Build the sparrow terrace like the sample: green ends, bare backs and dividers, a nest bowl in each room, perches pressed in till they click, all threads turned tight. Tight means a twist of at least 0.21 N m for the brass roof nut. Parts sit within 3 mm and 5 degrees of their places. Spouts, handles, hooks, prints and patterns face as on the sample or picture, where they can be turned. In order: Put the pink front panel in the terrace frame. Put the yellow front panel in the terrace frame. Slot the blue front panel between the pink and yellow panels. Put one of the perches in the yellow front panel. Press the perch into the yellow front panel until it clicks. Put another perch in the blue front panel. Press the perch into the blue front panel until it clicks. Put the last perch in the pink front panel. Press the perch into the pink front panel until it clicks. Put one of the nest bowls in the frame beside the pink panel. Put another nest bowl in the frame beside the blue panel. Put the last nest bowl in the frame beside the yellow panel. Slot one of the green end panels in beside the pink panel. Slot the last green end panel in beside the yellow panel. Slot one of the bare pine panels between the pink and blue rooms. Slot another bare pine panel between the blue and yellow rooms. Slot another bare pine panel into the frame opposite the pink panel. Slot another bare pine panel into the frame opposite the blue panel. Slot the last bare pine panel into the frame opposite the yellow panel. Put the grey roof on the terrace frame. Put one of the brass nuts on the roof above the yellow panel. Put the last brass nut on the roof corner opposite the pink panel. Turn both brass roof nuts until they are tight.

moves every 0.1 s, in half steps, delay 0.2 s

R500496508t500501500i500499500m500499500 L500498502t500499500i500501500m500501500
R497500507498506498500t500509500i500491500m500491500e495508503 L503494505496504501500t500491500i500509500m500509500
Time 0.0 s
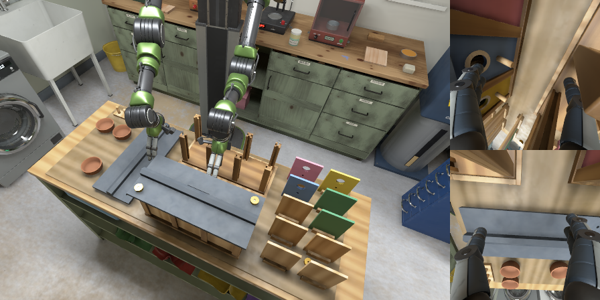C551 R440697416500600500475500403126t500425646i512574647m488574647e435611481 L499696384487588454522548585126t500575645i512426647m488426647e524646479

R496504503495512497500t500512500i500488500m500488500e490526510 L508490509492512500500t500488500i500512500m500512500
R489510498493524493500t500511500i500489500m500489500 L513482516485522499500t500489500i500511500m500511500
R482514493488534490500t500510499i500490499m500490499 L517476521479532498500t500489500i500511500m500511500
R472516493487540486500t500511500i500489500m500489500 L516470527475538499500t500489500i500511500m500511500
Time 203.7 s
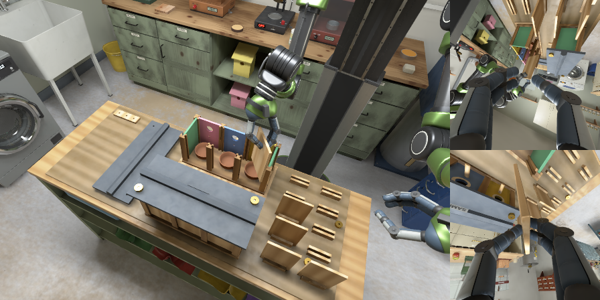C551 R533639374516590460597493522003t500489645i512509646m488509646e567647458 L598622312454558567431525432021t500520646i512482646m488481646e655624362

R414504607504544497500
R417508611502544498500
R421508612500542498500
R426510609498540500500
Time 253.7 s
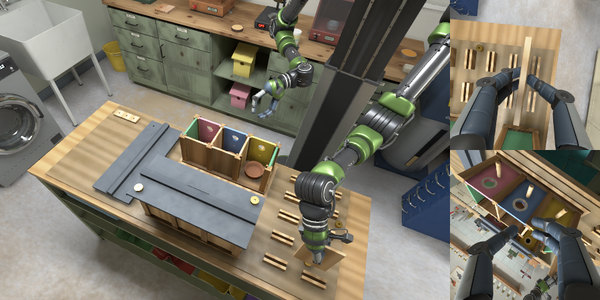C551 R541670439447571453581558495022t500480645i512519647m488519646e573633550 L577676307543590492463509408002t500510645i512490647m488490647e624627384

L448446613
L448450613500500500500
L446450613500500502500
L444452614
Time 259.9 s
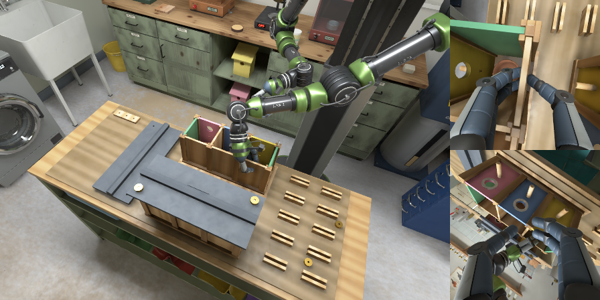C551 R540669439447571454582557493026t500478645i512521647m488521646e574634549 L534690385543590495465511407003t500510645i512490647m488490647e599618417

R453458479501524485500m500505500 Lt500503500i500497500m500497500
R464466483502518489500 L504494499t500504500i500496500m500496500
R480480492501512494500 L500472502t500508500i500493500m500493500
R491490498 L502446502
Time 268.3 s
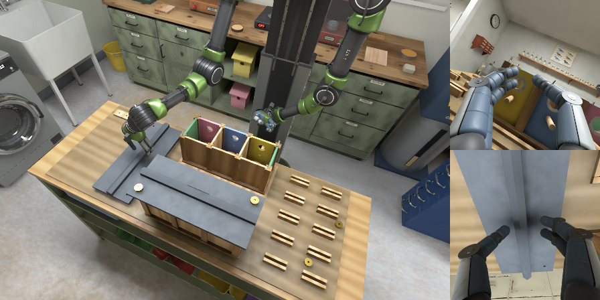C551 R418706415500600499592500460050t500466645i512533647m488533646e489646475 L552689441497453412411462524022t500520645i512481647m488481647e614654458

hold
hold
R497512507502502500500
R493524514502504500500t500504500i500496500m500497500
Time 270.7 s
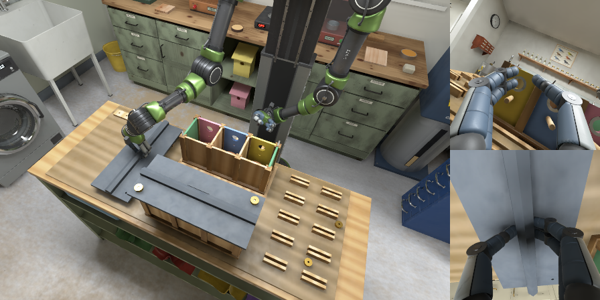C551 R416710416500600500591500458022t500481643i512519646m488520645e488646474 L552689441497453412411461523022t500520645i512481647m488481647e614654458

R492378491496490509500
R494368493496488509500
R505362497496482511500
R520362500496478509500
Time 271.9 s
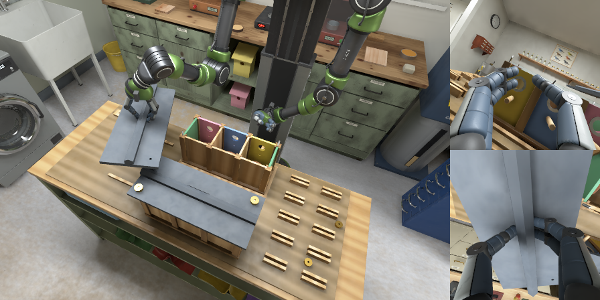C551 R434655415490599495599510502022t500481643i512520646m488520645e496649478 L552689441497452412411461523022t500520645i512481647m488481647e614654459

R626480488508454498500
R632480485507454496500
R636482484505454497500
R635482483504454497500
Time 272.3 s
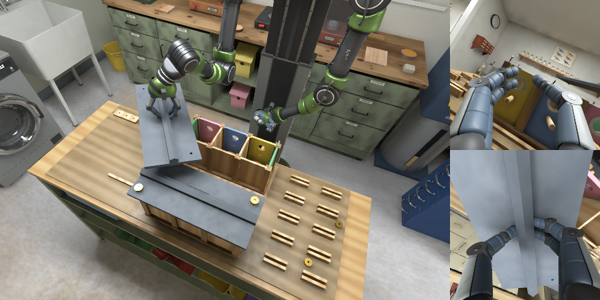C551 R455652414492600497595509530022t500481643i512520646m488520645e503651482 L552689441497453412411461523022t500520645i512481647m488481647e614654459

R631488483502454498500
R627496484502454498500
R622508487503452495500
R616520490503452495500
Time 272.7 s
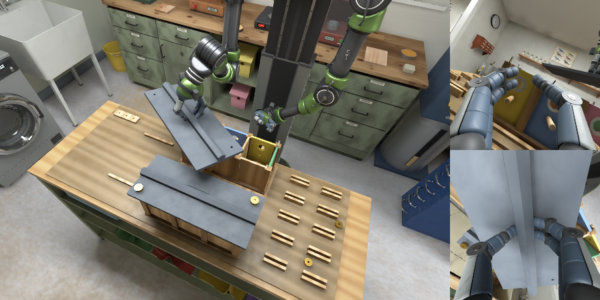C551 R478650411493600497583507556022t500481643i512520646m488520645e509652485 L552689441497453412411461523022t500520645i512481647m488481647e614654459

R611528494503452495500
R606534499503454495500
R597538503503458493500
R585538505503462493500
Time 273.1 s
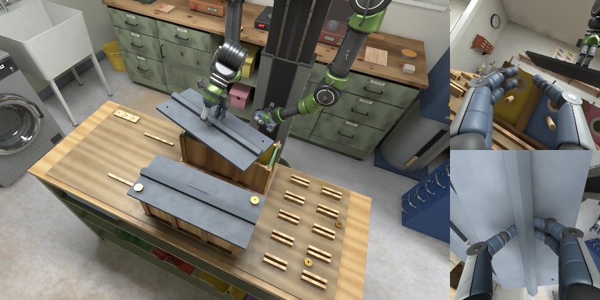C551 R498654409496600498563504578022t500481643i512520646m488520645e513653490 L552689441497453412411461523022t500520645i512481647m488481647e614654459

R562530506503472493500
R542524506501482496500
R526520505502490498500
R515520505500494498500
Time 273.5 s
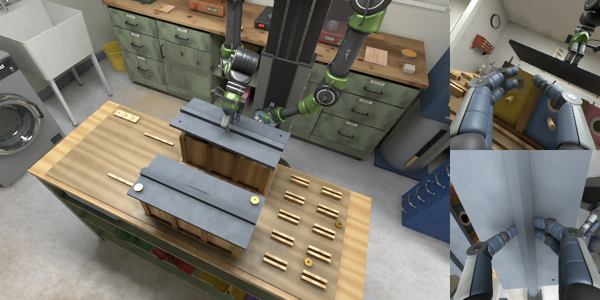C551 R512660410499600499545501589022t500481643i512520646m488520645e514654496 L552689441497453412411461523022t500520645i512481647m488481647e614654458

R509520504t500527487m500477490
R505518503500498498500
R502512502
hold
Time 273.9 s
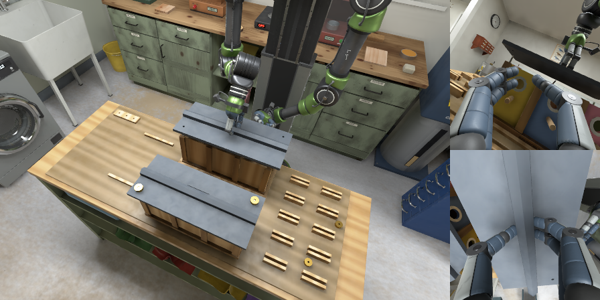C551 R515665410500600500542500591022t500481643i512520646m488520645e514654499 L552689441497453412411461523022t500520645i512481647m488481647e614654458

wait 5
R501496504
hold
R501494504
hold
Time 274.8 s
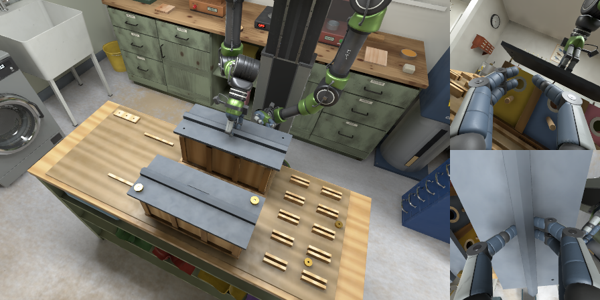C551 R515666410501600500541500591022t500481643i512520646m488520645e514654500 L552689441497453412411461523022t500520645i512481647m488481647e614654458

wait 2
R497498505502500500500
R491498506
R489498506504502499500
R489498506504502499500
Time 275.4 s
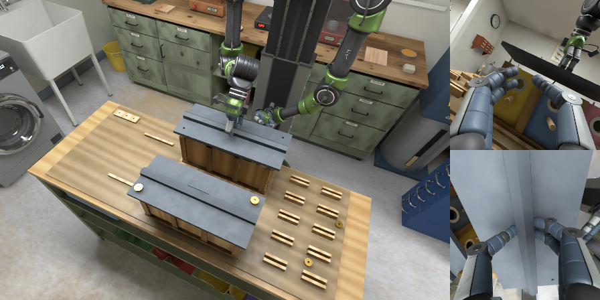C551 R514666410501600500541500591022t500481643i512520646m488520645e514654500 L552689441497453412411461523022t500520645i512481647m488481647e614654458

hold
R496496503
hold
hold
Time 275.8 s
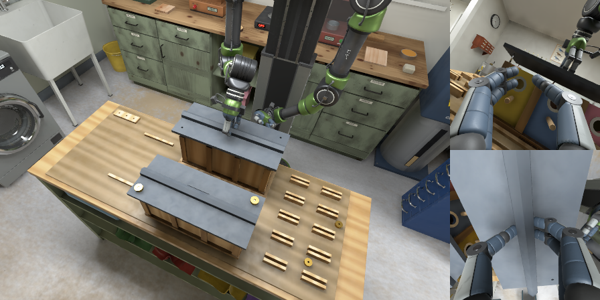C551 R512667411501600502542497591022t500481643i512520646m488520645e513654500 L552689441497453412411461523022t500520645i512481647m488481647e614654458

hold
R500500502
R500506502t500526488
R500510502
R500508502502500502500
R500508502
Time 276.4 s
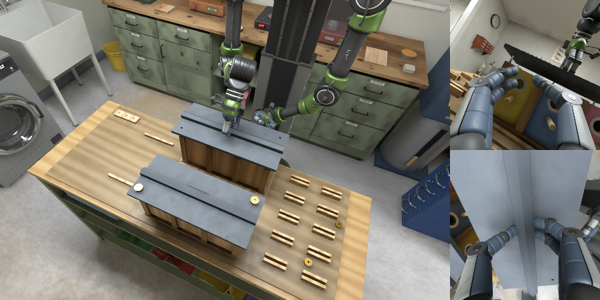C551 R512667411501600502542497591022t500481643i512520646m488520645e513654500 L552689441497453412411461523022t500520645i512481647m488481647e614654458

R500506502
R501506504
hold
hold
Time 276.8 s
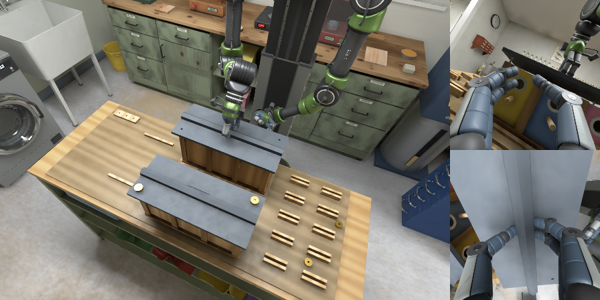C551 R512669411501600504542497591022t500481643i512519646m488520645e513654501 L553689441497453412411461523022t500520645i512481647m488481647e614654458

hold
R500488502
R500480502
R500474502
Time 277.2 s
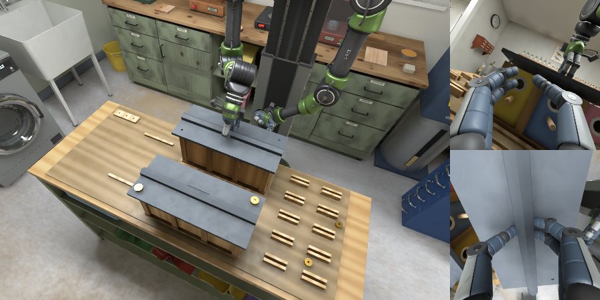C551 R512670411500600504542497591022t500481644i512519646m488520645e513654501 L552689441497453412411461523022t500520645i512481647m488481647e614654458

R500476502
R500482502
hold
hold
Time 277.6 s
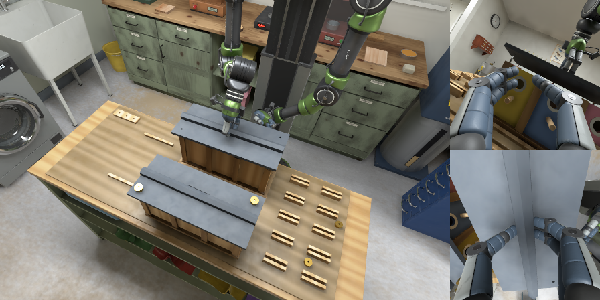C551 R512667411501600504542497591022t500481644i512519646m488520645e513654500 L552689441497453412411461523022t500520645i512481647m488481647e614654458

hold
hold
R505498503498500498500
R509502504
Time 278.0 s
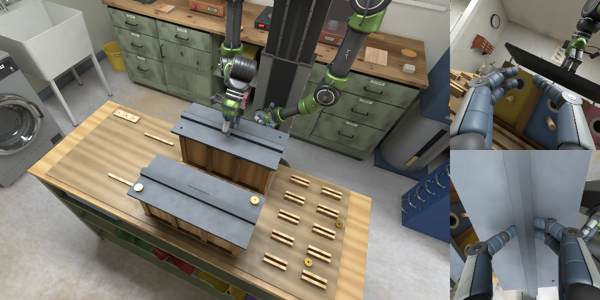C551 R512666411501600504542497591022t500481644i512519646m488520645e514654499 L552689441497453412411461523022t500520645i512481647m488481647e614654458

R509506504498500498500
R505508503
R502508502
R500508502
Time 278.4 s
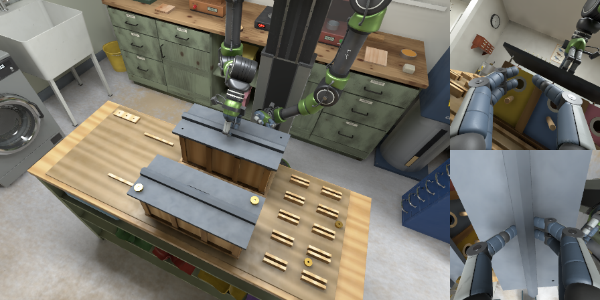C551 R513668411501600502542497591022t500481644i512519646m488520645e513654500 L552689441497453412411461523022t500520645i512481647m488481647e614654458

hold
hold
R502498502
hold
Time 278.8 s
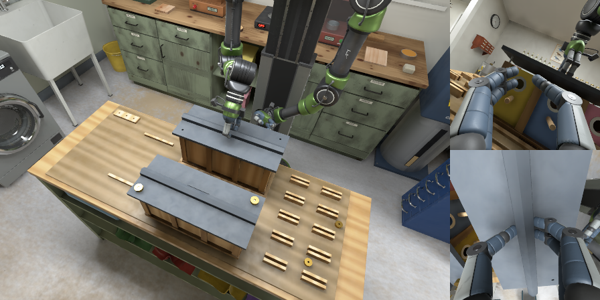C551 R513669411501600502542497591022t500481644i512519646m488520645e513654501 L552689441497453412411461523022t500520645i512481647m488481647e614654459

Rm500476489
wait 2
R502504502
R502514502
R503518504
R503516504
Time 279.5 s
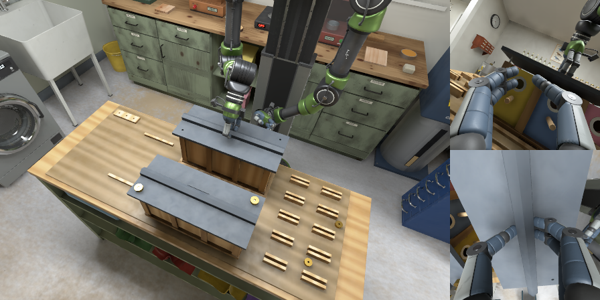C551 R513670411501600502542497591022t500481644i512519646m488520645e513654502 L552689441497453412411461523022t500520645i512481647m488481647e614654458

R502512502
R502510502
hold
hold
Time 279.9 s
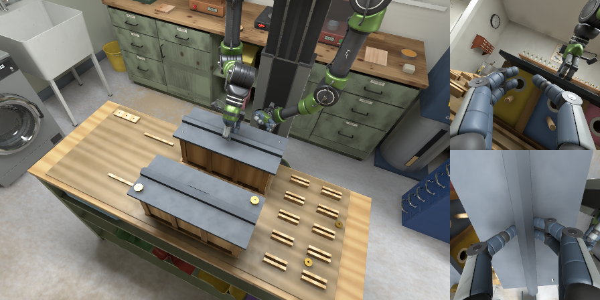C551 R513673411501600502542497591022t500481644i512519646m488520645e513654503 L552689441497453412411461523022t500520645i512481647m488481647e614654458

hold
hold
R502500502t500514496i500487496m500487496 L511486485504496507500t500508500i500492500m500492500
Rt500500499i500499500m500499500 L522468469509494514500
Rt500499500i500501500m500501500 L534448446517488523500
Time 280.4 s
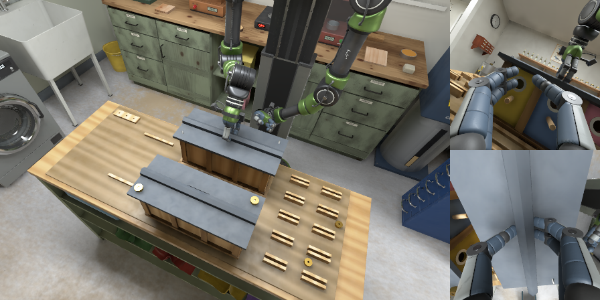C551 R513675411501600502542497591022t500481644i512519646m488520645e513654504 L552689441497453412411461523022t500520645i512481647m488481647e614654458

Rt500497500i500503500m500503500 L543436432522486528500
Rt500497500i500504500m500504500 L547426421525484532500
Rt500497500i500504500m500504500 L546424417527484531500
Rt500497500m500502500 L544424417527484531500
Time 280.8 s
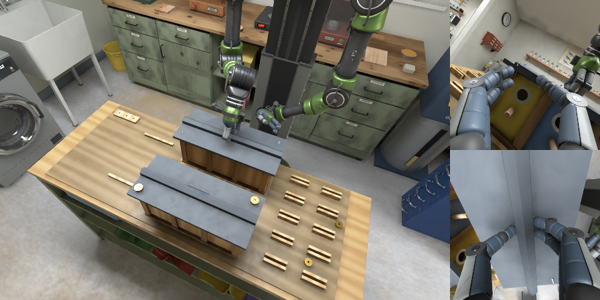C551 R513675411501600502542497591026t500478644i512521646m488522646e513654504 L557682432508461408415449514037t500528645i512474647m488474647e624653454

Rt500497500 L540430418527484531500
L536436419527484531500
R498496502t500498500 L532446418529484531500
R498480502 L528458419529484531500
